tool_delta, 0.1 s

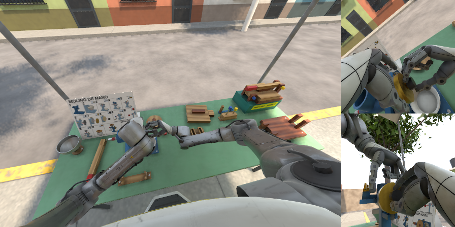R -136 590 359, -91 22 -34, -36 -81 46, 25, tips 15 30 134, 25 71 135, 7 71 134, -11 46 60. L -161 559 352, -2 99 10, 26 10 -96, 62, tips 10 2 134, 16 -105 135, 7 -47 80, -10 -43 71. Base. Head -12 49. Camera 760, 0 75 66, 100 0 0

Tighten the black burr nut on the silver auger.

R500500499499514556485t499517495i499493498m500495499r500500500 L500500500500500500499t500500500i500500500m500500500r500500500 E500500
